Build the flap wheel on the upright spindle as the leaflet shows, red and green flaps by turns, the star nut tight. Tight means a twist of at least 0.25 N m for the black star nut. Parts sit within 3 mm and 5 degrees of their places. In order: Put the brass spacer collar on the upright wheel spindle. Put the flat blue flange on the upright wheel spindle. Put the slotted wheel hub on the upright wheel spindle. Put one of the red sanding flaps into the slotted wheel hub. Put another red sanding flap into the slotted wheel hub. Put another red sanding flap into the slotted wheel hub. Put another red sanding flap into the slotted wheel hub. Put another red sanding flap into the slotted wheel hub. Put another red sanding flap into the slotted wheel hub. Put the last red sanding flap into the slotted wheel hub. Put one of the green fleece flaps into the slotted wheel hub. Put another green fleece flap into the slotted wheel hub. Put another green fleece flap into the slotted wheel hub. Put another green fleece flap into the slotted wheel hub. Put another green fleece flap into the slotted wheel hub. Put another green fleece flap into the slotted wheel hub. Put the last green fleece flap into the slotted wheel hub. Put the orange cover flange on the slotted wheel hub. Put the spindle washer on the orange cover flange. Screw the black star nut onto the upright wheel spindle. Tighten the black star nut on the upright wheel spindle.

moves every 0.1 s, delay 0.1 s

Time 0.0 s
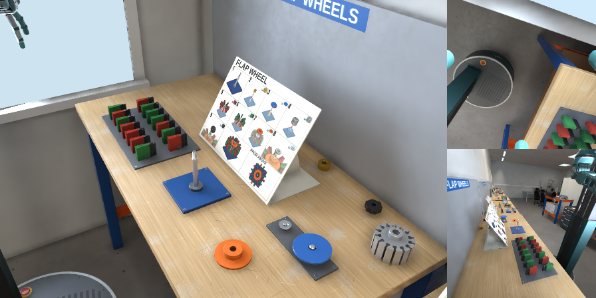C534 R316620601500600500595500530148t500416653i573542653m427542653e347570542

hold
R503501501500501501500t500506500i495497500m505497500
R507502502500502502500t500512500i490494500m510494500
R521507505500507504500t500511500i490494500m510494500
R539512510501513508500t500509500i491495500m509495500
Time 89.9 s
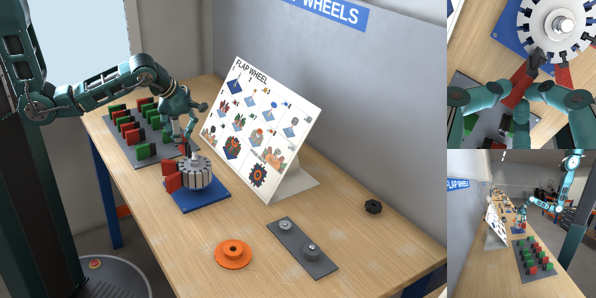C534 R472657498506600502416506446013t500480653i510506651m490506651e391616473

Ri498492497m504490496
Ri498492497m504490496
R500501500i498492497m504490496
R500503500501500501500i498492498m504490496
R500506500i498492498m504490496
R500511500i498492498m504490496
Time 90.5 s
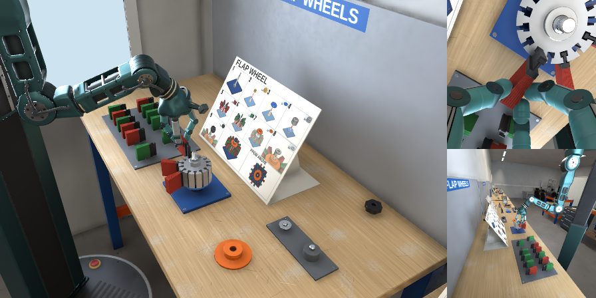C534 R472658498505600503416506446013t500480653i510506651m490506651e391616473

R499516499500498500500i498492497m504490496
R495518496500492500500i498492497m504490496
R491517492500484500500i498492497m504490496
R487514487500475500500i498492497m504490496
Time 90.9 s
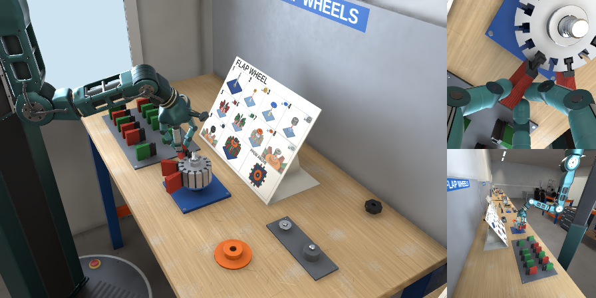C534 R471664497505600504421506440013t500480653i510506651m490506651e390616473

R485509483500468500500i498492498m504490496
R486504479500465500500i498492498m504490496
R489501477500464500500i498492498m504490496
R493500478500466500500i498492497m504490496
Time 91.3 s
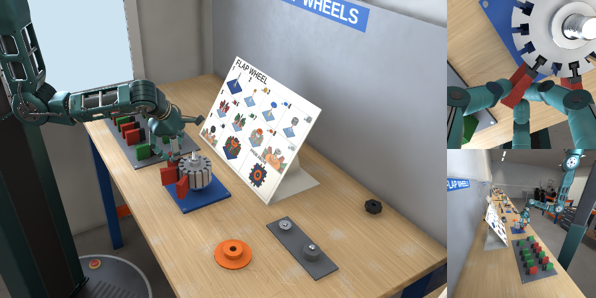C534 R465667490503600505455506411013t500480653i510506651m490506651e389616473

R495500480500470501500i498492497m504490496
R498500485500479501500i498492497m503490496
R499500491500488501500i498492497m503490496
R499500496499495501500i498492497m504490496
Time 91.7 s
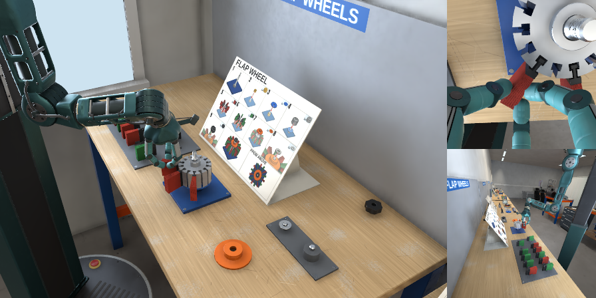C534 R463668483501600507491507401013t500480653i510506651m490506651e396616472

Ri498492497m504490496
Ri498492498m503490497
R500500500500500500500i498492498m503490497
Ri498492497m504490496
Ri498492497m504490496
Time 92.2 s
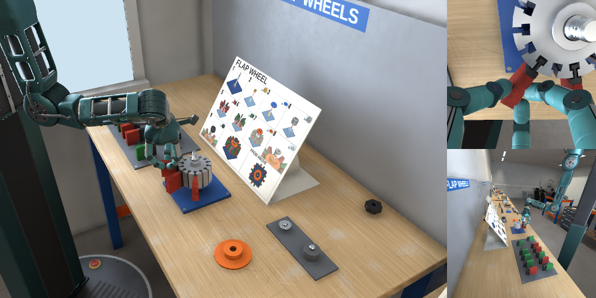C534 R463668482500600506494506400013t500480653i510506651m489506651e397616472

Rt500512495i498495498m504494497
Rt500504498i500498499m501497499
R500500501t500499500i501500500m499500500
R500500502t500499500i501501500m499501500
R500499502t500499500i502501500m498501500
R500494502t500499499i503501500m497502500
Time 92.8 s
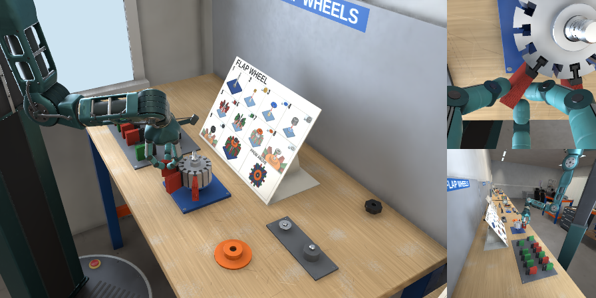C534 R463668483500600506494506400016t500477653i511506651m489507651e397616472

R499489503t500495499i507504500m493504500
R498483509500497500500t500491499i514508501m489506501
R495481519500494500500t500493500m490506501
R489487535499489500500t500499500i507504501
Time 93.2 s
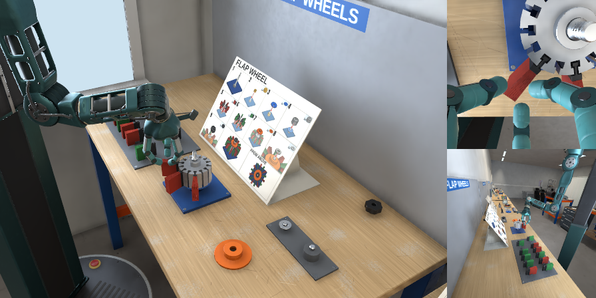C534 R463663484500600506495506400030t500472652i518510651m482510651e397616472

R483495548499486500500
R476499556499484500500
R471500559499483499500t500501500
R466501558499482499500
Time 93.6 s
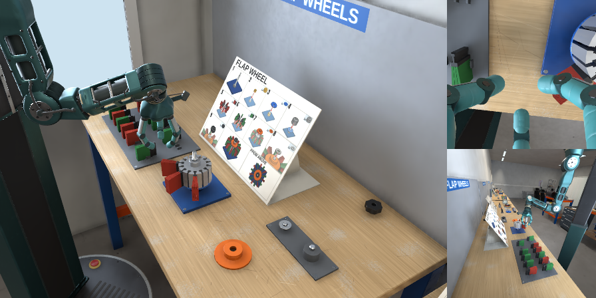C534 R456660502499600504514504401041t500471652i525514652m476514652e395616474

R463501556499482500500
R459505553500482500500
R458511549500483500500
R461521540500485500500
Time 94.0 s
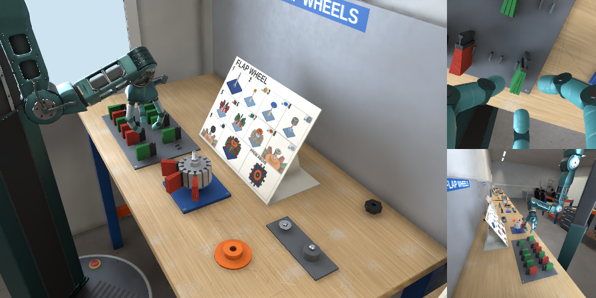C534 R440661525500600501539501408041t500471652i525514652m476514652e392616475

R468529530500487500500
R479527518501491500500
R489520509
R496510503501499501500
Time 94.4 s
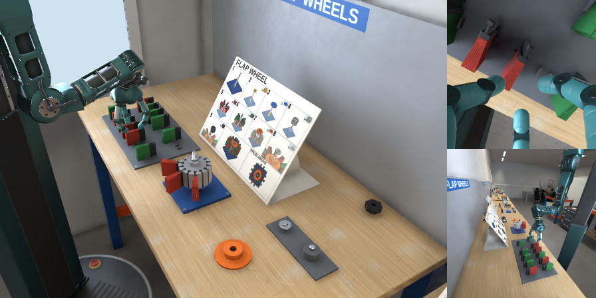C534 R427670538501600499555499416041t500471652i525514652m476514652e391616475

R499504500
hold
hold
R501505500500499500500t500503500i499499500m502499500
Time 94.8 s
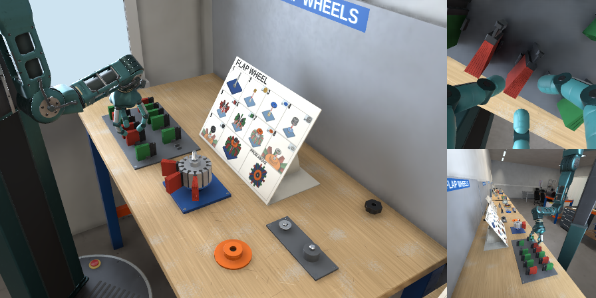C534 R426673539500600500556500417041t500471652i525514652m476514652e391616475

R501509501t500505500i497498500m504498500
R501510501t500505500
R501508500t500505500i497498500m504498500
R500506500t500505500i497498500m504498500
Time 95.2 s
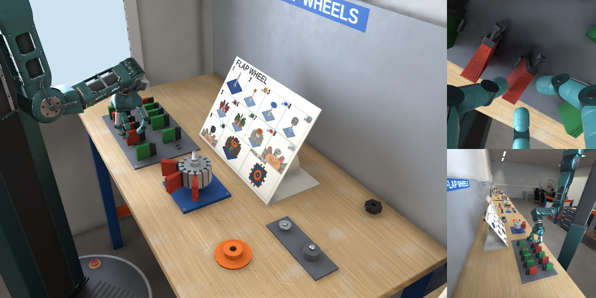C534 R426676539500600500556500417034t500476652i523513652m479512652e392616476

R500503500t500505500i497498500m504498500
R500501500t500505500i497498500m504498500
Rt500505500i497498500m504498500
Rt500499500i496498501m500500499
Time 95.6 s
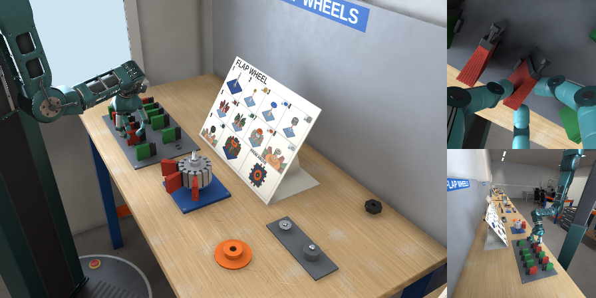C534 R426678539500600500556500417025t500481653i519511652m482510653e392616476

Ri496498500m500500499
Ri495497500
Ri495497499
R500499500t500502499i499499499
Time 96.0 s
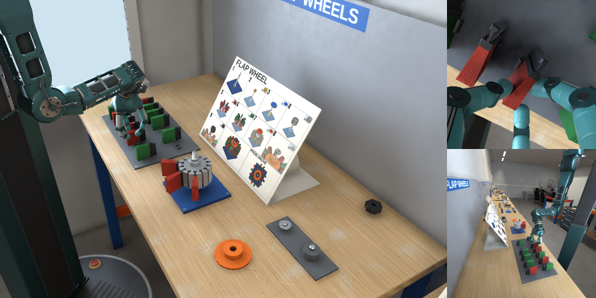C534 R426678539500600500556500417023t500480653i516509653m482510652e392616476

R500497500t500507497i495497497m505497498
R501492499500501500500t500511495i491495494m510494495
R502486497500503500500t500512494i488493493m513492493
R509474492500509500500t500511495m511494494
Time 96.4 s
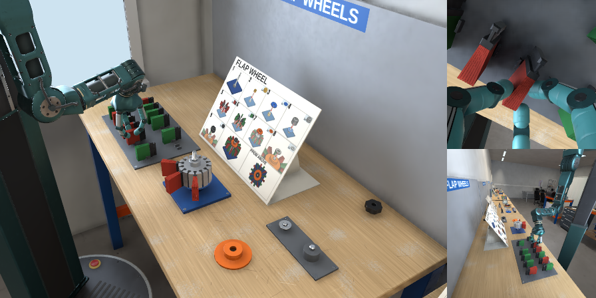C534 R426676539500600500556500417018t500481652i513508651m485509651e392616475

R516462485500516500500i491494495m507495496
R525455477501525500500i493495496m505496497
R531457471501531500500i493495496m505496498
R534469468501535500500i493494496m505496498
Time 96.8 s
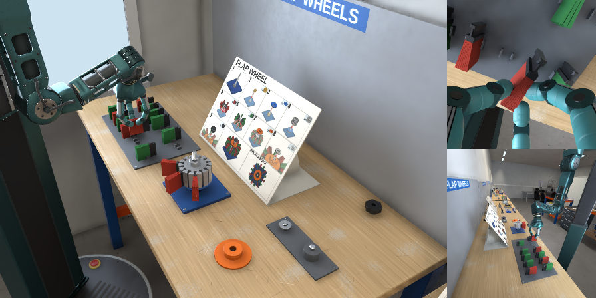C534 R433662533500600501537501407015t500481652i511506650m488507650e390616473

R535482468501536500500t500512495i493494496m505495497
R535493468500536500500i494494496m505495497
R535498468500536499500i494493496m505495497
R535500468500537499500i494493496m504495497
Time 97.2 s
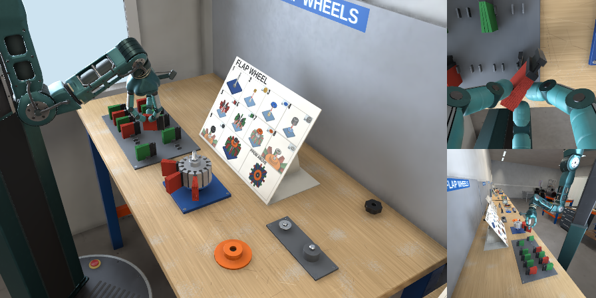C534 R447653520501600503487503401015t500481652i511506650m488507650e389616473

R535500467501537499500i494493496m504495497
R536500468501536499500i495493496m504494497
R534501469500534498500i495492496m504494497
R529501474499529498500t500513494i495492496m504494497
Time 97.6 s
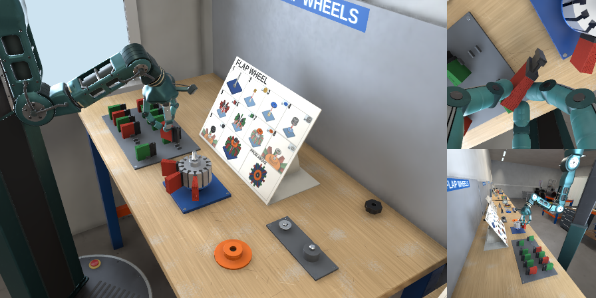C534 R462653507502600504439505421015t500481652i511506650m488507650e389616473

R523501480499523499500i495492496m503494497
R514501488500514499500i496492497m503494498
R506501495500506499500i496492497m503494498
R501502498i496492497m503494498
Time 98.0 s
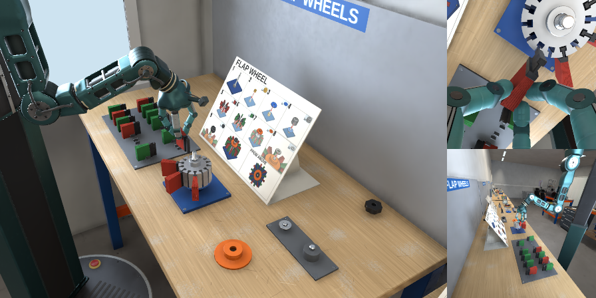C534 R472653499505600503417506445015t500481652i511507650m488507650e393616474

R500502500i496491496m503493497
Ri496491497m503493498
Ri496491497m503493498
Ri496491497m502493498
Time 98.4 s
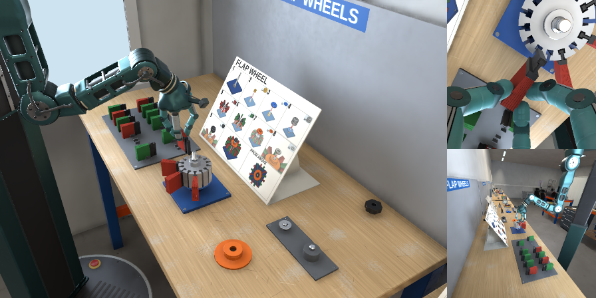C534 R472654498505600503416506446015t500481652i511507651m487507650e392616474

Ri497491497m502493498
Ri497491497m502493498
R500502499500501500500i497491497m502493498
R501503498500501501500i497491497m502493498
R501504498i497491497m502493498
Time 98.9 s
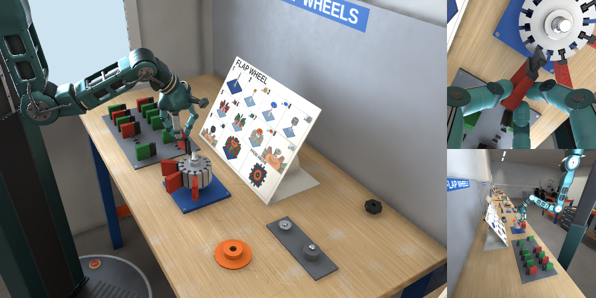C534 R472654498505600503416506446015t500481652i511507651m487507650e392616474

R501504499t500514494i497491497m501492498
R500505500i497491497m501492498
R499504500t500513494i497491497m501492498
R499504500i497491497m501492498
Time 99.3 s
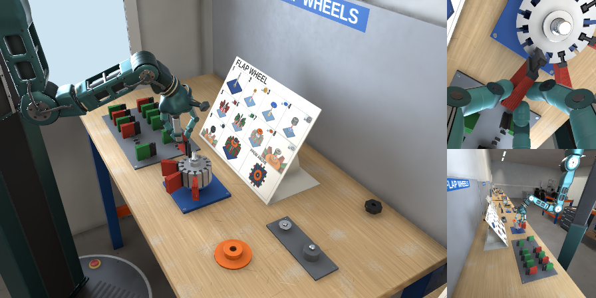C534 R472656498504600502416505446015t500481652i511507651m487507651e392616474

R500504500i497491497m501492498
Ri497491497m501492498
Ri497491497m501492498
Ri497491496m501492497
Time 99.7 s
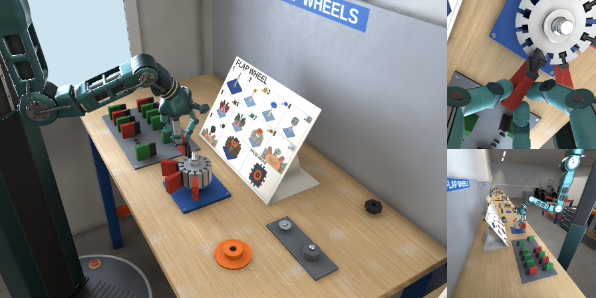C534 R472657498504600502416505446015t500481652i511507651m487507651e392616474

Ri497491496m501492497
R500500500i497491497m501492498
R500503500i497491497m501492498
R500506500t500514493i497491497m501492498
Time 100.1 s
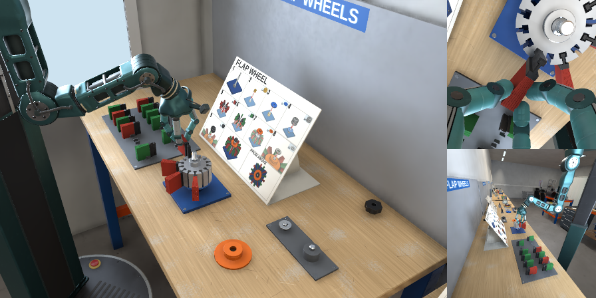C534 R472657498504600502416505446015t500481652i511507651m487507650e392616474

R499511500i497491497m501492498
R498515500500498500500i497491497m501492498
R495518497500491500500i496491496m501492498
R491518492500484500500i496491497m501492498
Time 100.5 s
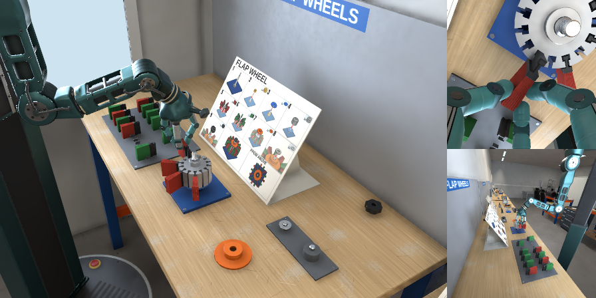C534 R472661498504600503416505446015t500481652i512507651m487507650e391616473

R487514487500475500500i497491497m501492498
R485509483500468500500i497492497m501492498
R486504479501464500500i497491497m501492498
R489502477500464500500i497491497m501492498
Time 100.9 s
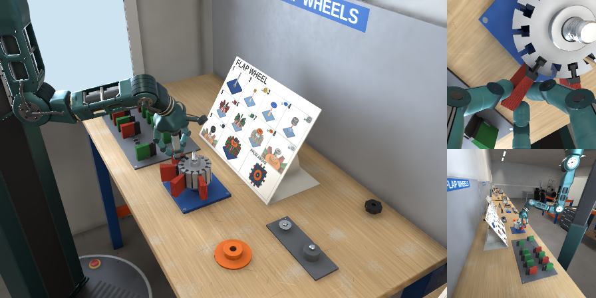C534 R467667493503600504439505421015t500481652i511507651m487507650e389616473

R493500478500466500500i497492497m501492498
R495500480500469501500i497491497m501492498
R498500485500478501500i497491497m501492498
R499500491499488500500i497491497m501492498
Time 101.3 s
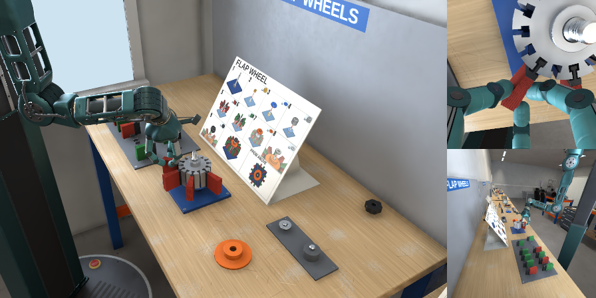C534 R464668484501600506483506402015t500481652i511507651m487507650e394616472

R500500496499495500500i497492497m501492498
Ri497491497m501492498
Ri497491497m501492498
Ri497491497m501492498
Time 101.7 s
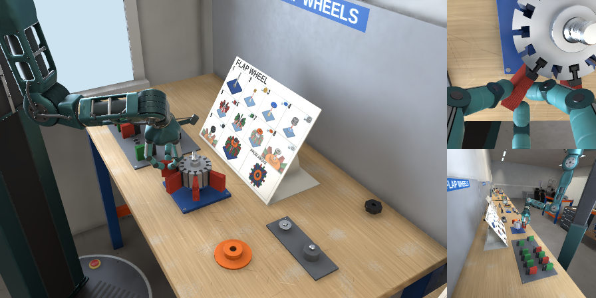C534 R463668482501600505495505400015t500481652i511507651m487507650e397616472

R500500500t500510496i497494498m501495499
Rt500504498i499498499m500498499
R500500501t500499500i501500500m499500500
R500500502t500499500i501501500m499501500
R500499502t500499500i502501500m498501500
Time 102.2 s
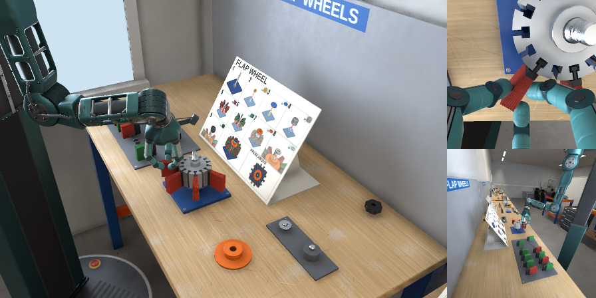C534 R464668482501600505494505400017t500479653i512507651m487508650e397616472

R500494502t500499499i502501500m497502500
R499488503t500495499i507504500m494503500
R497483509500498500500t500492500i512507501m492505502
R493482519500495500500i512507501m493504502
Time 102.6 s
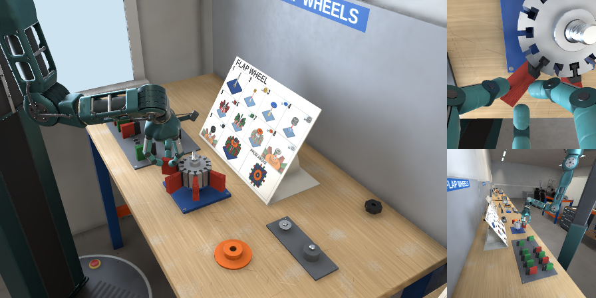C534 R463664484501600505494505400027t500475652i517510651m482510650e397616472

R487487534499491500500t500498500i506504501m495503502
R482495547499488501500
R476499555499486501500
R472500558500486500500
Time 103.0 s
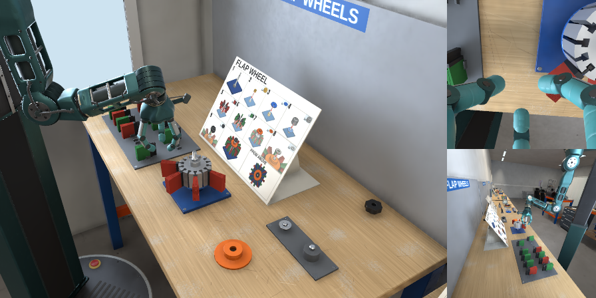C534 R457660499500600503508503400040t500471652i525515652m476514652e395616473

R468500559500485500500
R465501558500485500500
R463500556500485500500
R462501554500486500500
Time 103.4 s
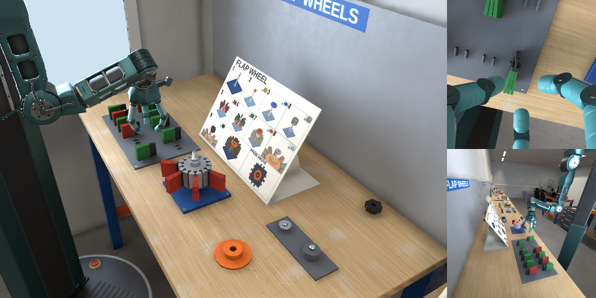C534 R443660523500600501529501404040t500471652i525515652m476514653e392616474

R461505551500486500500
R460511547500486500500
R464520540500487501500
R471528531500489501500
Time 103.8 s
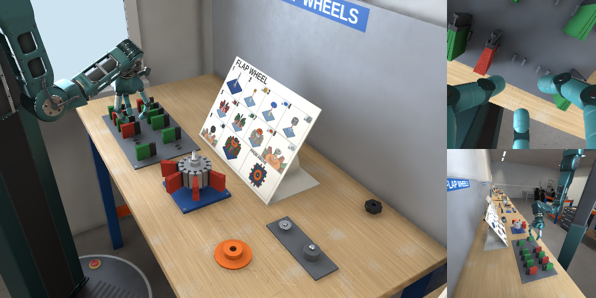C534 R427663542500600499548499412040t500471652i525515652m476514653e393616477

R482527519501493500500
R491519510501497500500
R497510503
hold
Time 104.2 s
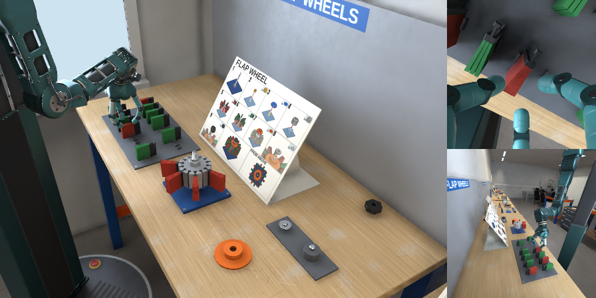C534 R420673550500600499555499417040t500471652i525515652m476514653e394616480

R500501500501499500500
hold
hold
R501505500t500502500i498499500m503499500
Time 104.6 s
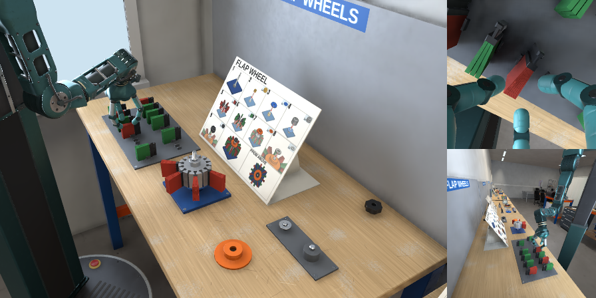C534 R420673550500600500556500417040t500471652i525515652m476514653e394616480

R501509500t500504500i496498500m504497500
R501510500t500504500
R500508500t500504500i496498500m505497500
R500506500t500504500i496498500m505497500
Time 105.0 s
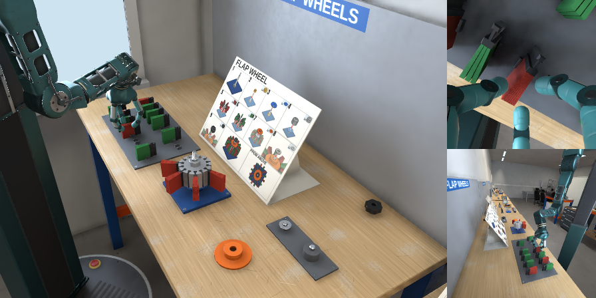C534 R420676550500600500556500417032t500475652i522513652m480512653e394615480

R500503500t500504500i496498500m505497500
Rt500504500i496498500m505497500
Rt500504500i496498500m505497500
Rt500499500i496498500m501500499
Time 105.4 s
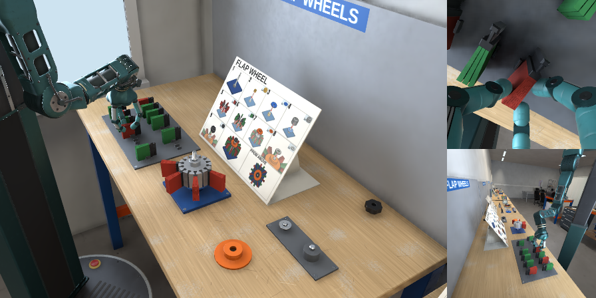C534 R420677550500600500556500417022t500480652i518510652m485509653e394615480

Rt500499500i496498500m500500499
R500501500i495497500
R500500500i495497500
R500499500i495497500
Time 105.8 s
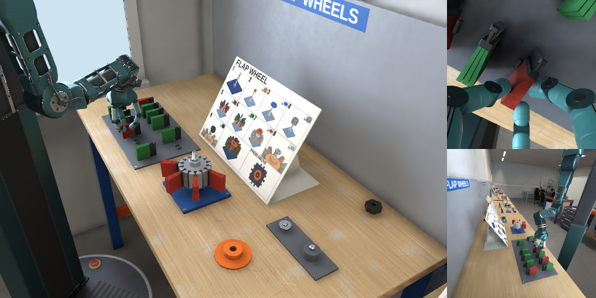C534 R420678550500600500556500417020t500478653i514508653m486508652e394615480

R500496500t500504499i497498498m503498499
R501493499t500508497i493496495m508495496
R503487497500502500500t500512495i489494493m512493494
R510474489500509501500t500512494i489493493m511493493
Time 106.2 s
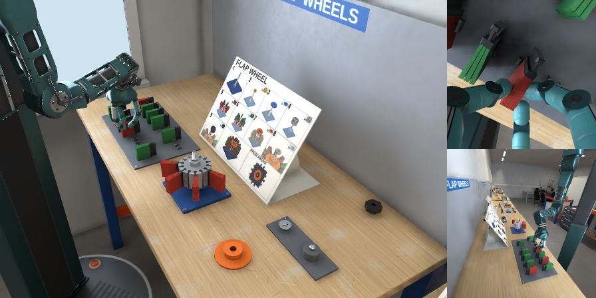C534 R420676550500600500556500417014t500479653i510506651m488507651e394615480

R518461480501517501500t500513494m509494495
R528455471501525500500t500512495i492494495m507495496
R535457464501531500500i492494496m506495497
R538469460501535500500i493494496m506495497
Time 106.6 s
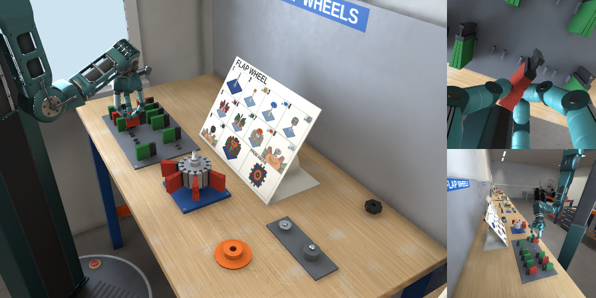C534 R429660541500600502531502405011t500479653i508505651m491505650e392616476

R539482458500536500500i493494495m506495496
R540492458500536500500i493493495m506495496
R540498459500536500500i493493495m505494496
R540501459500536499500i494493496m505494497
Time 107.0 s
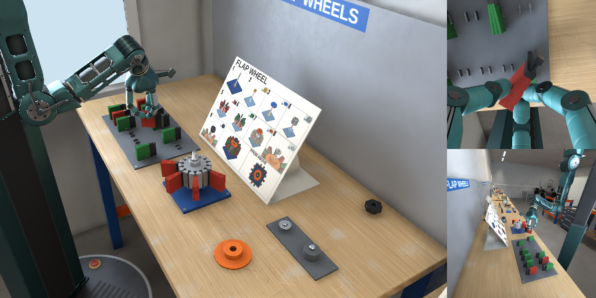C534 R446653524500600504481504402011t500479653i508505651m491505650e389616473

R541501459500536498500i494493496m505494497
R540500459500536498500t500513494i495492496m504494497
R539500460500534498500i495492495m504493496
R533500466500529499500i495492495m504493496
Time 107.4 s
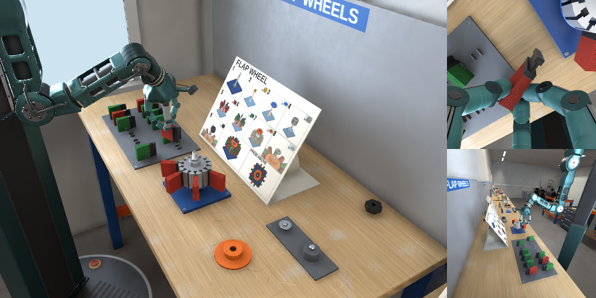C534 R462653507503600504435505424011t500479653i508505651m491505650e389616473

R525501475500523499500i495492496m504493497
R515502485499514499500i495492496m504493497
R507502493499506499500i496491496m503493497
R502501498t500514494i496491496m503493497
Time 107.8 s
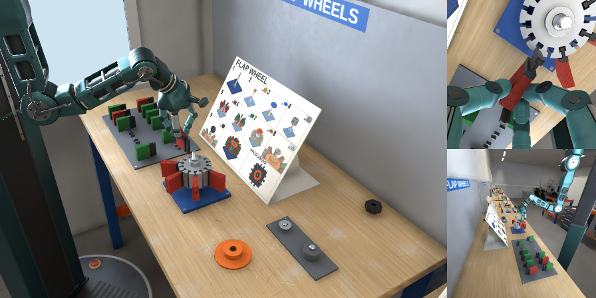C534 R471653498504600503417506445011t500479653i508505651m491505650e392616474

R501501500i496491496m503493497
R500501500i496491496m503493497
R500501500i496491496m503493497
Ri497491496m502493497
Ri497491497m502493498
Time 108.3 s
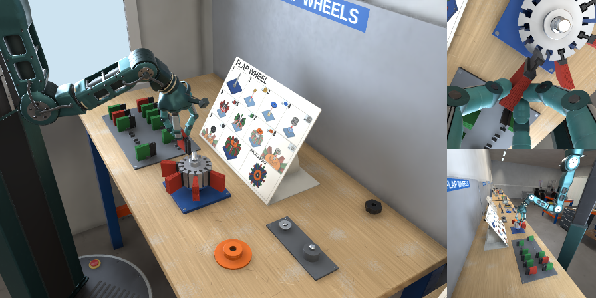C534 R472654498505600503417506445011t500479653i508505651m491505650e392616474

Ri497491497m502492498
R499502499500501499500i497491497m502492498
R499503498501501498500i497491496m502492497
R499504498i497491496m502492497
